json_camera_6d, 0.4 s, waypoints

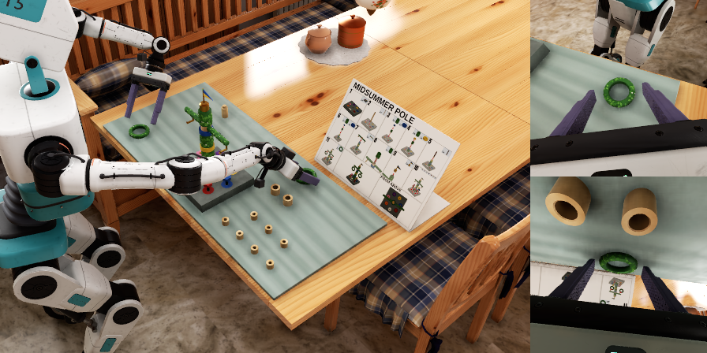R 126 -11 1962, 55 22 81, -63 -53 57, 91. L -432 -205 2128, -26 97 -2, -93 -25 26, 91. Base. Camera 1351, 0 -74 -68
{"right": {"position": [0.126, -0.011, 1.962], "rotation": [-0.553, 0.820, 0.150, -0.629, -0.528, 0.570], "gripper": 0.091}, "left": {"position": [-0.432, -0.205, 2.128], "rotation": [-0.249, -0.083, -0.965, -0.933, -0.248, 0.262], "gripper": 0.091}, "base": [0.000, 0.000, 0.000]}

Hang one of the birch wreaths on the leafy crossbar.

{"right": {"position": [0.128, -0.010, 1.962], "rotation": [-0.550, 0.821, 0.152, -0.628, -0.527, 0.572], "gripper": 0.061}, "left": {"position": [-0.432, -0.205, 2.128], "rotation": [-0.249, -0.083, -0.965, -0.933, -0.247, 0.262], "gripper": 0.091}, "base": [0.000, 0.000, 0.000]}
